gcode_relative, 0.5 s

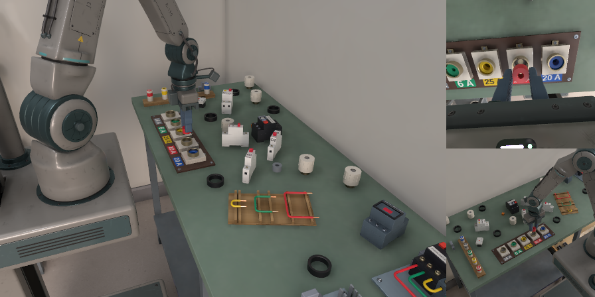R 370 197 880, 0 0 -100, 1 -100 0, 25. Base. Camera 136 -729 1378, 30 80 -52, 94 -35 0

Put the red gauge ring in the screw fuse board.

G91 G1 X-0.8 Y-0.2 Z-12.0 A-0.1 B0.0 C-0.5 S0.1
